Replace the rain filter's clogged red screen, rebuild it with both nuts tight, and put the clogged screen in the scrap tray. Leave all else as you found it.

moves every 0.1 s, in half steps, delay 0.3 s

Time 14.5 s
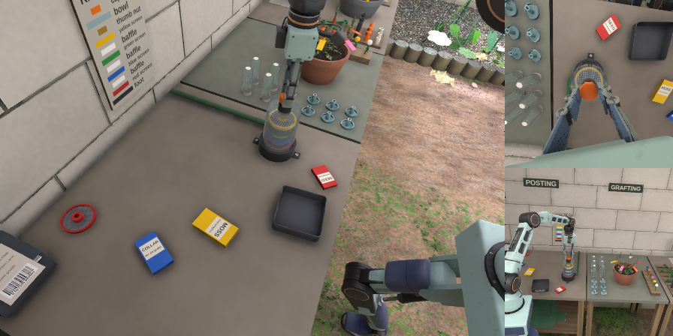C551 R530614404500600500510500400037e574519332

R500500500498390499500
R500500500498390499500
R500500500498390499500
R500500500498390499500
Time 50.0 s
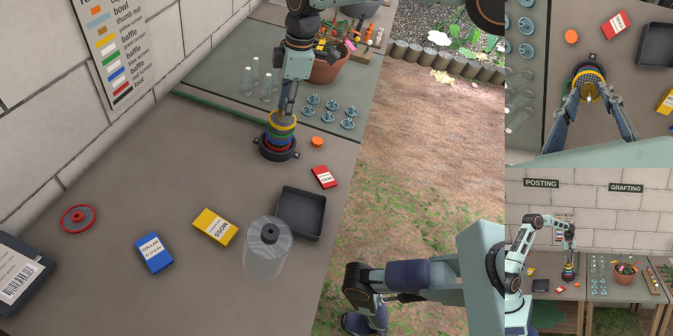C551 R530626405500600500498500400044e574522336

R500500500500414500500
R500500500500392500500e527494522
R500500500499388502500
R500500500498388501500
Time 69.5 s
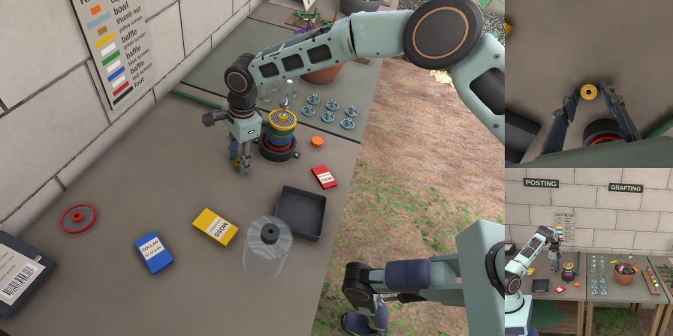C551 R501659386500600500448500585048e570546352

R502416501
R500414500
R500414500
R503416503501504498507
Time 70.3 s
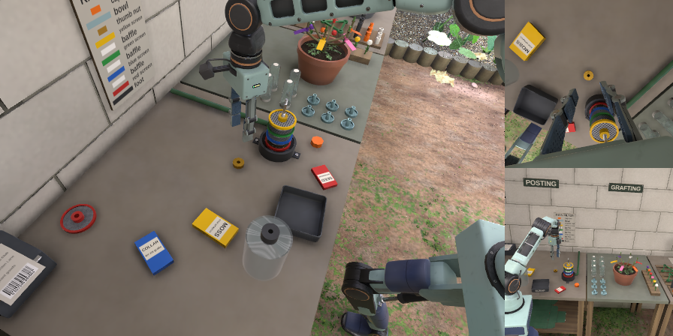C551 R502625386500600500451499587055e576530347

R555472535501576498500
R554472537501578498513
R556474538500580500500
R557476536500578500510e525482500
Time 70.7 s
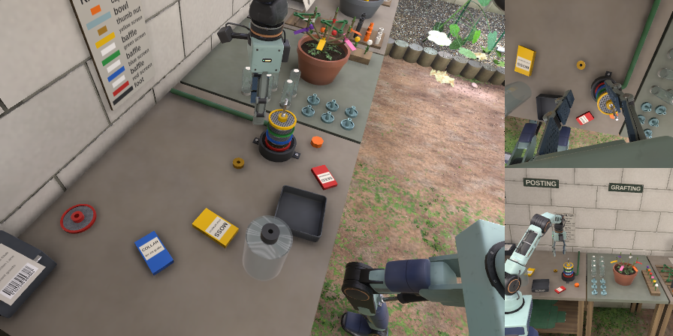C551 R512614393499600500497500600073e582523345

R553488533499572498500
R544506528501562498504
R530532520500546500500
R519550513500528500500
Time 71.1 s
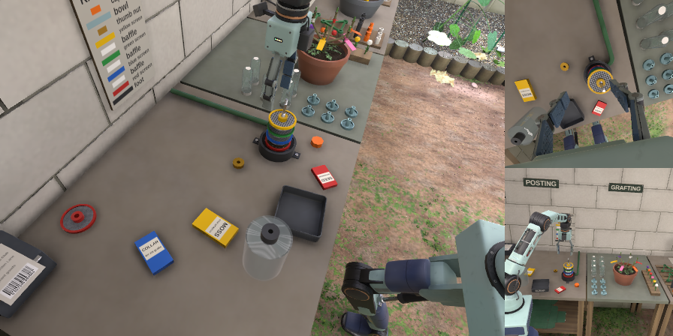C551 R524609401500600500553500584089e587518343

R509564506
R502564501
R499564498500500500500
R500564500
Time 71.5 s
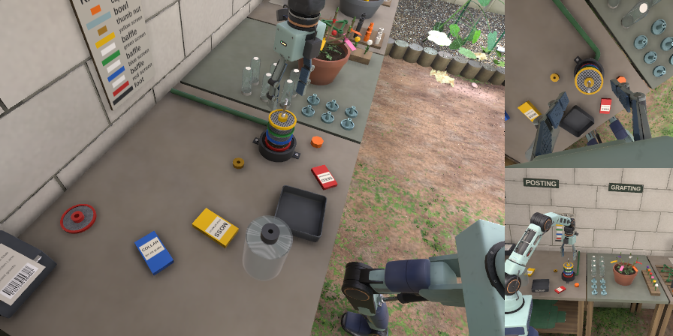C551 R530617405500600500576500565092e589518345

R500566500
R500562500
R500560500
R500556500
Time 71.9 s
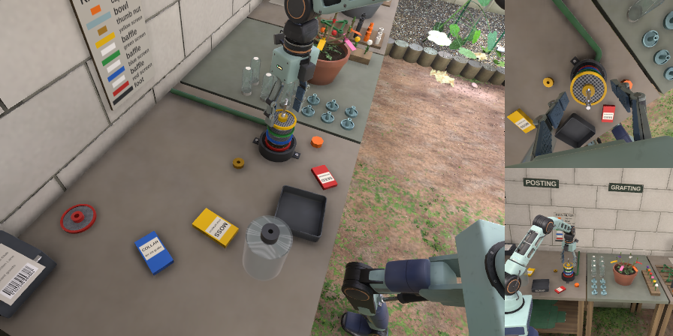C551 R530631405500600499577500564092e586523348

R500540500
R500524500502500501476
R500510500
hold
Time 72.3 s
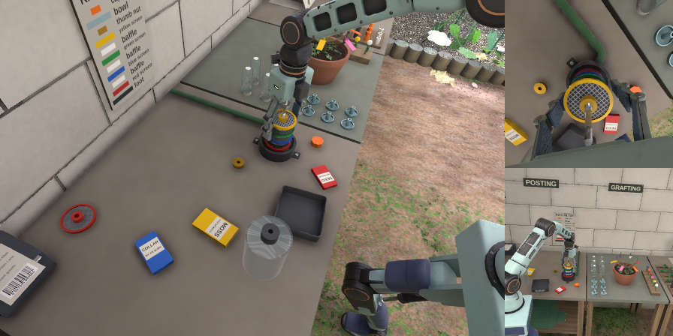C551 R530644405500600499576500564092e584528351

hold
hold
hold
hold
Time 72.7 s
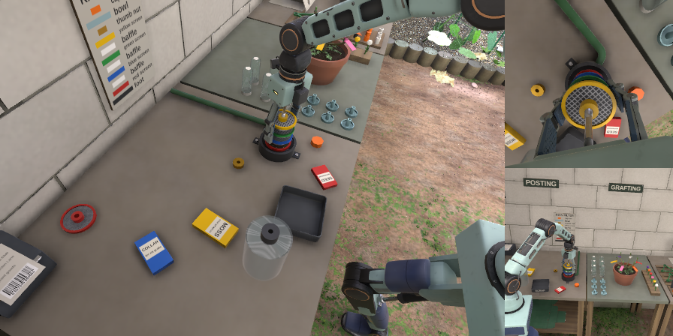C551 R530646405500600500576500564077e583529351

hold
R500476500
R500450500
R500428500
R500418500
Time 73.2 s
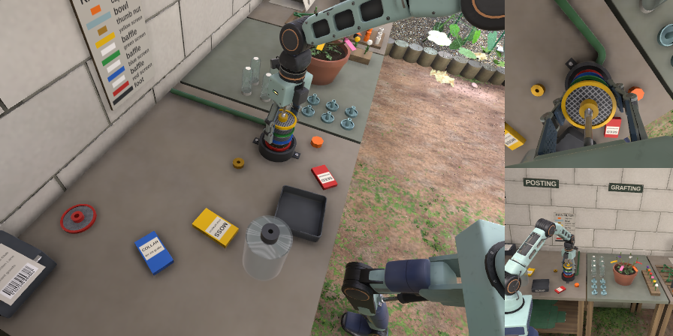C551 R530646405500600500576500564076e583529351

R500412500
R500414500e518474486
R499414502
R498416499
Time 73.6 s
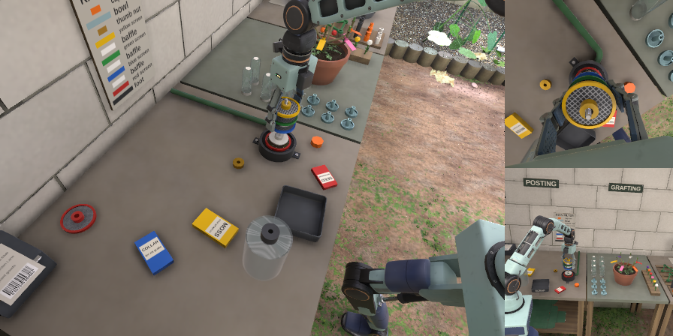C551 R530632405500600501576500564078e586523348

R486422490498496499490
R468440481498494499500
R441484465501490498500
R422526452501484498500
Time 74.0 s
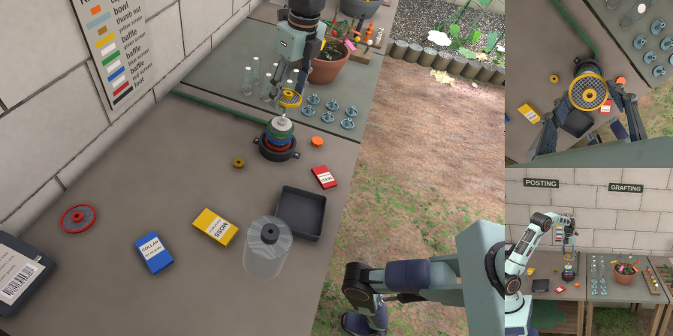C551 R530613405500600500576500564076e589517344

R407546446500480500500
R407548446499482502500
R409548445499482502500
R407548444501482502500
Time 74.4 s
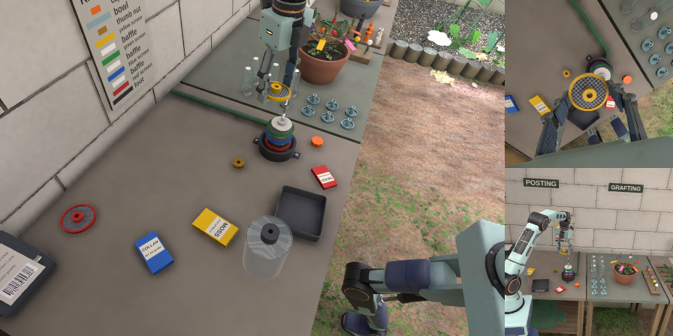C551 R518608397501600500571500570076e583519342

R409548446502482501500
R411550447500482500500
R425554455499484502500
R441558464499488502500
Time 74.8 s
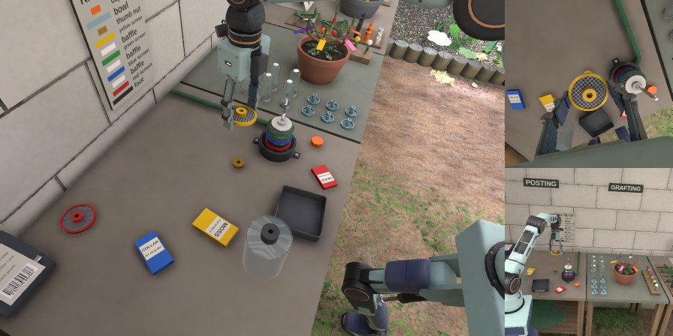C551 R498618385500600500560500580076e571529340

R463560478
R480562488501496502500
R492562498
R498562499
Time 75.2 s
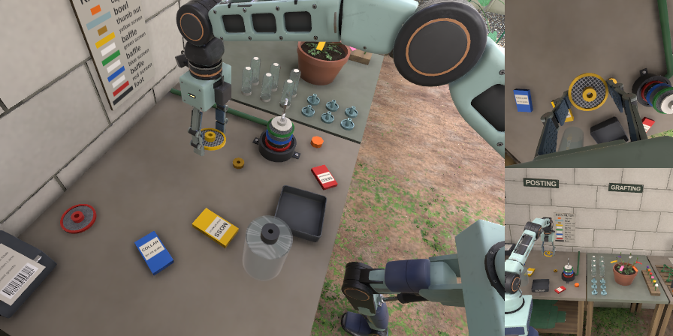C551 R482630375501600500551500586075e558543337

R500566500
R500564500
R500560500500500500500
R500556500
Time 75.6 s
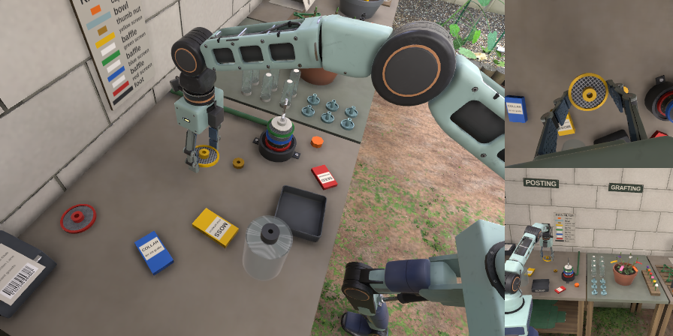C551 R479644374500600500549500587075e555550337

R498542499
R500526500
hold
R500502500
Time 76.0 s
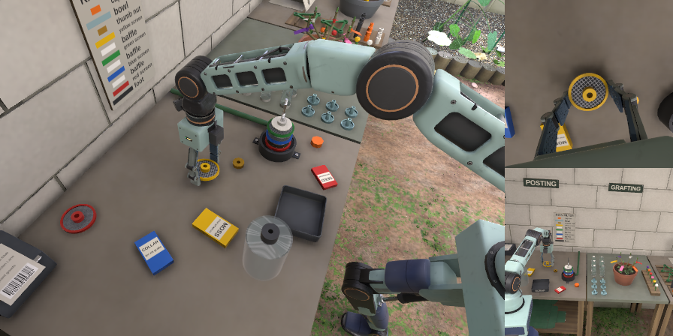C551 R479657374500600500549500587075e553557338

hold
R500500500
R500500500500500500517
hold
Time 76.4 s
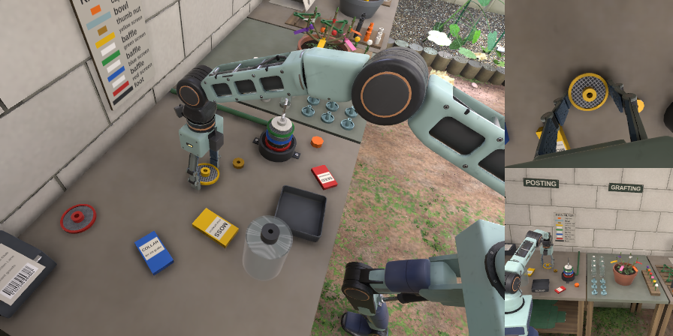C551 R479661374500600500549500587075e553559338

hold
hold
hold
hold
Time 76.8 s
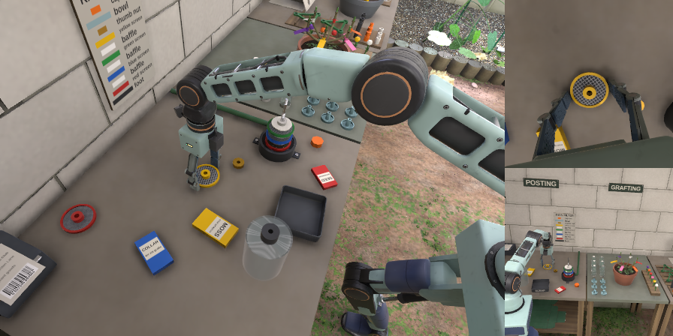C551 R479661374500600500549500587089e553559338

R500474500
R500448500
R502426501
R502416501500500500497e516456500
R507412506499502502500
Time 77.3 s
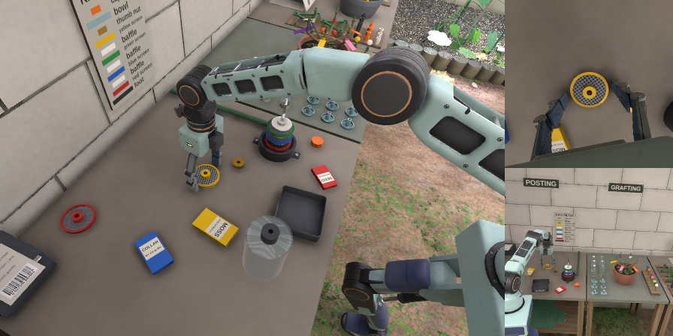C551 R479659374500600500549500587092e553558338

R520414512501504504489
R547422527506510510500
R570432540510514515487
R588434551513516520500
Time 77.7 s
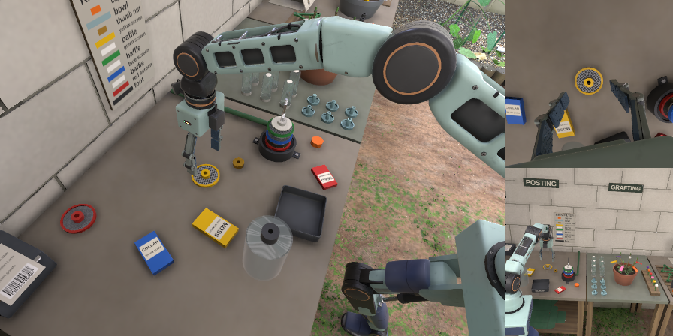C551 R479641374499600501550500587089e557547338

R592438552513518520485
R594440552514518518500
R592442552516518517485
R592442552516518517500
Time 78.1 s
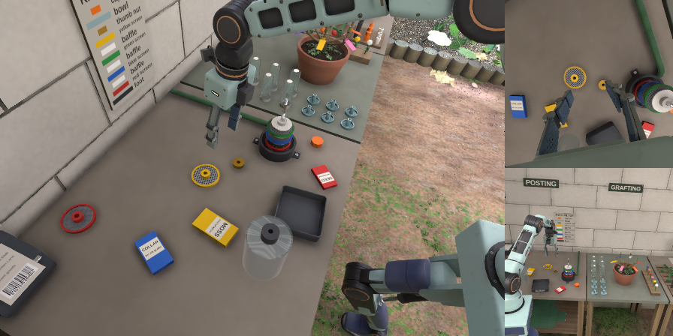C551 R493626382488599508557500582071e573524337

R590444551516518517487
R588456551517518515500
R577478544515516512495
R552514530510510509500
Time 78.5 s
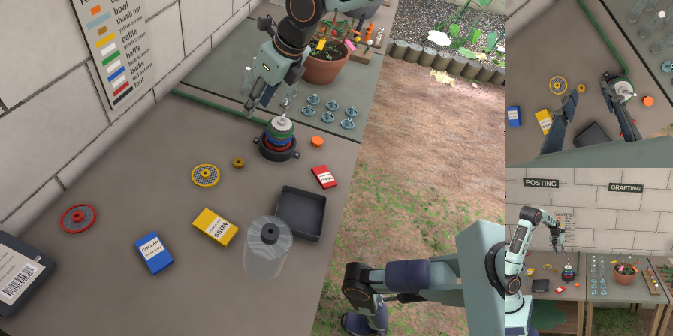C551 R513612394476594523568500573050e592506330

R526546517505504503500
R511564507502502501500
R502568501
R501568498
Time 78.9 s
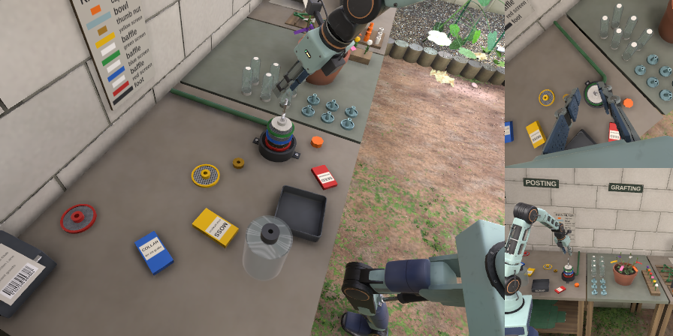C551 R529608403469588536576500565039e603499325

R500568500
R500562500
R500558500
R501544498
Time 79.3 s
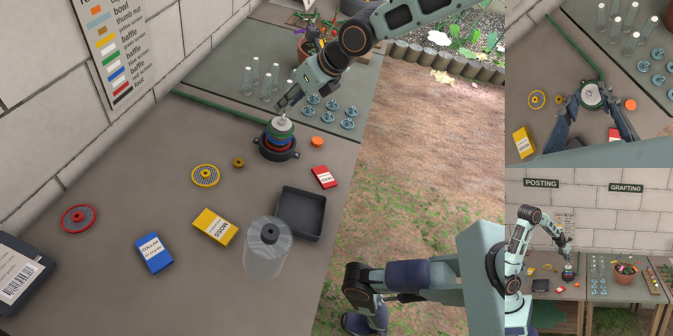C551 R531622404469588537576500565039e598503330

R502528501
R502526499
hold
hold
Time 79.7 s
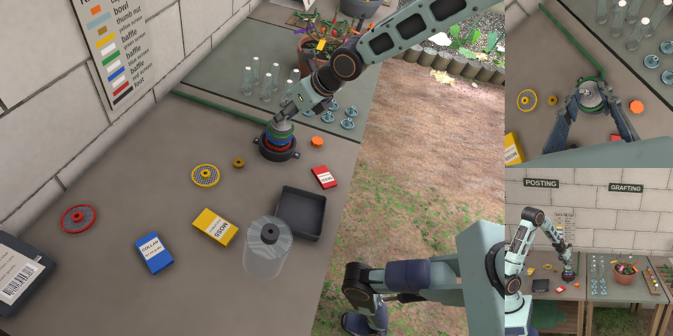C551 R530633404468587537576500565040e593508334

R502544499
R502562499
R501578498
R501594498
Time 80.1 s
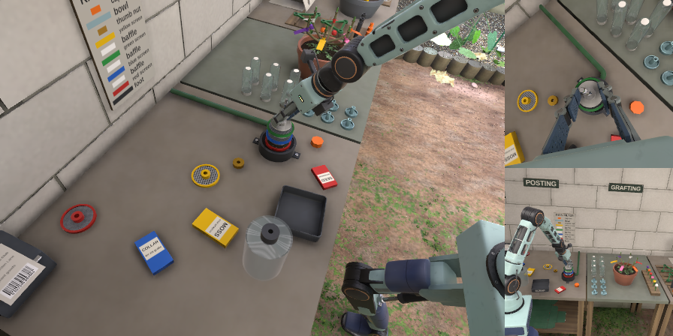C551 R530633404468587538576500565040e593508334

R494510507498500499500
hold
R494512507500500500500
hold
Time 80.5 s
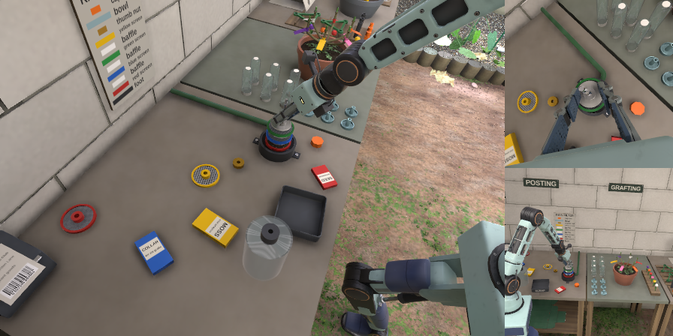C551 R530633404467586539576500565041e592508334

hold
R497496503497500497500
R497480503492500492526
R497476503483500485500
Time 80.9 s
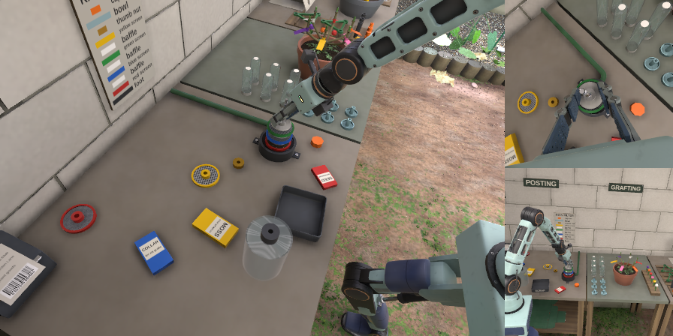C551 R530633405467586539576500565040e593508334

R498482499477500479540
R500494500473500478540
R500494500471500478531
R500492500471500476500
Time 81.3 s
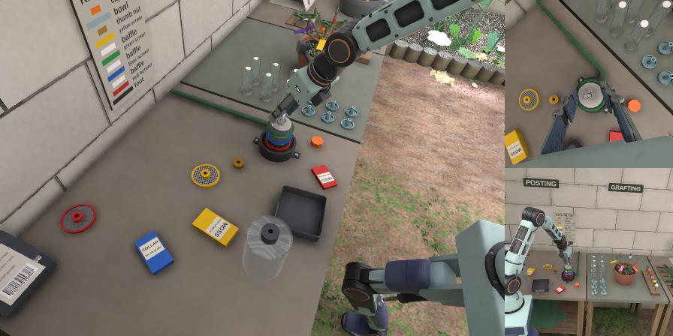C551 R530629405474591531576500565054e594508335

R498496499473500476500
R499514498478500482500
R501530498481500485500
R502548501
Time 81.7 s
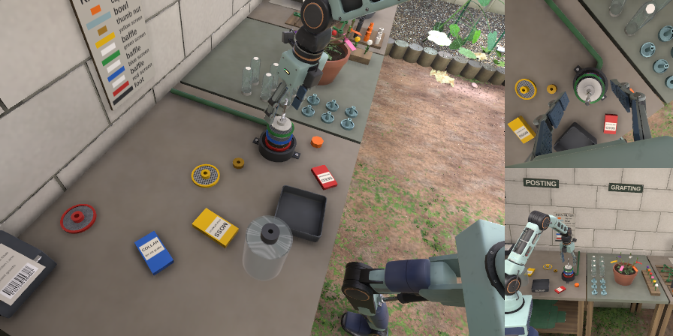C551 R529628405491599511576500565092e591515342

R500562500497500497500
R502564499
R500556500
R500542500
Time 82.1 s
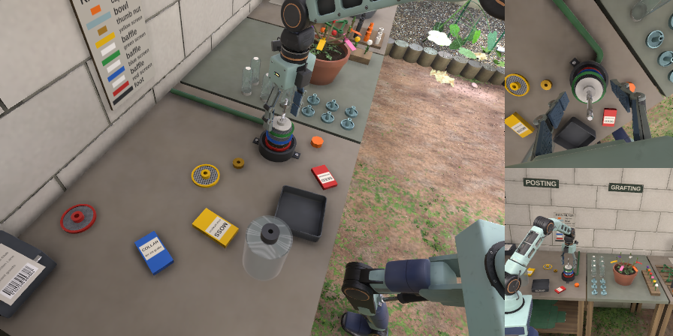C551 R530636405501600500576500565092e584525349

R500526500
R500512500
hold
hold
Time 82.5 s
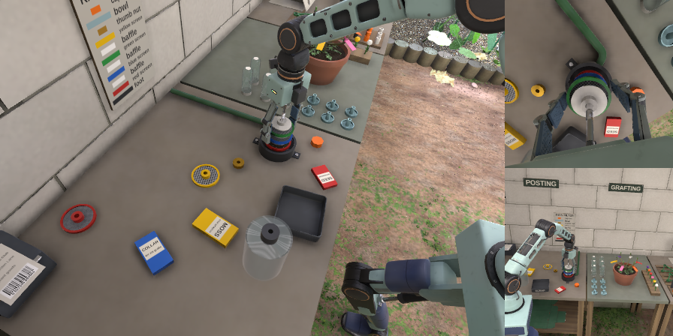C551 R530647405501600499576500565092e582531352

R500500500500500500476
hold
hold
hold
hold
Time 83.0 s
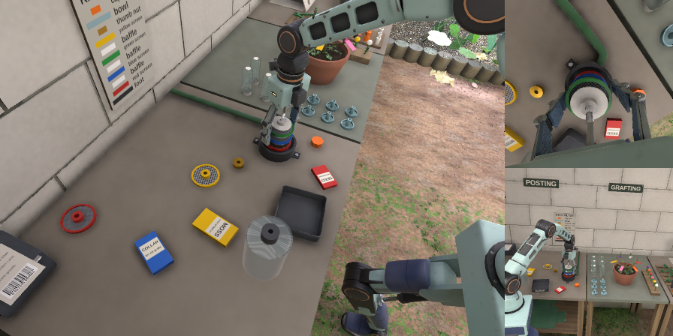C551 R530647405501600499576500565090e582531352

hold
hold
hold
R500480500
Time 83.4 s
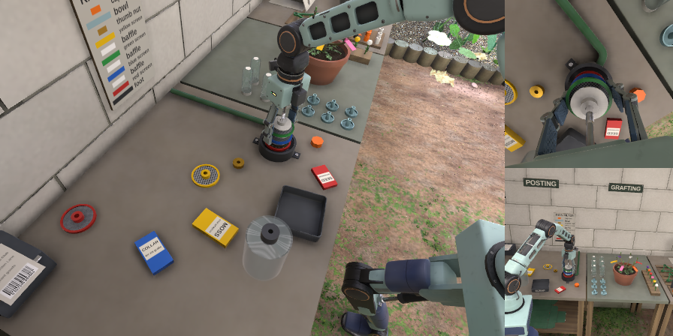C551 R530647405501600500576500565076e582531352

R500456500
R500432500
R500422500
R500420500
R499424502
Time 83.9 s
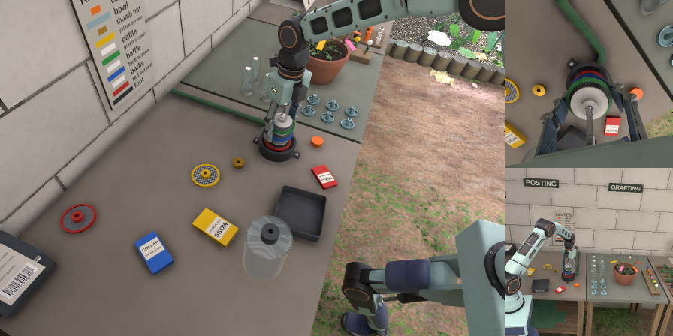C551 R530643405500600500576500565076e583529351

R499440502
R500460500
R500478500
hold
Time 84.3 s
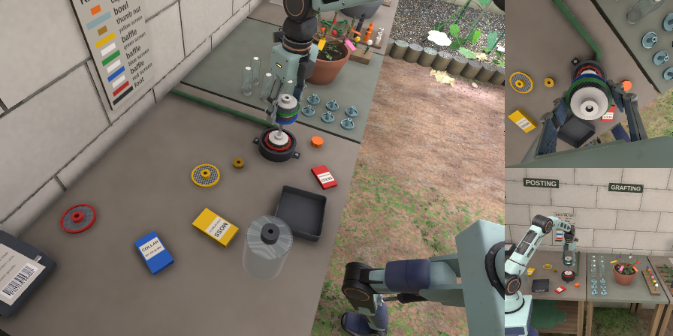C551 R530626405500600500576500565076e586522347

hold
hold
hold
R500478500
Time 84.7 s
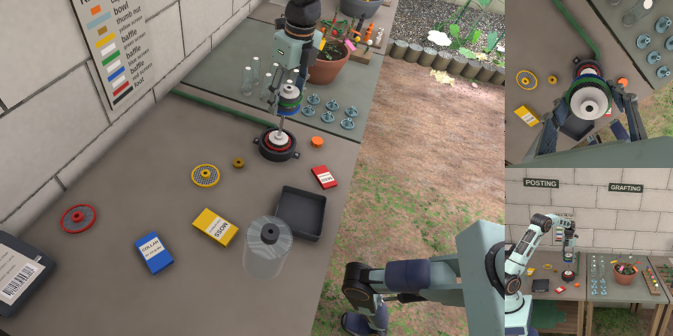C551 R530620405501600499576500565076e586520345

R498452499
R491430495500498500500e511482490
R476432487500496500500e503488490
R450468470500490500500
R422510452500484500500
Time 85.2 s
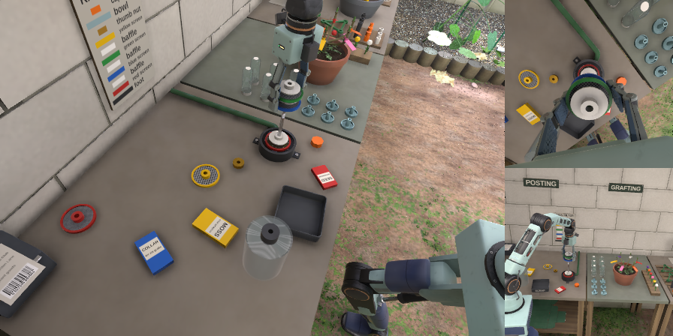C551 R530615405500600500576500565076e587519344

R407534444501482498500
R405540444500482500500
R405542444499482502500
R405542444501482502500
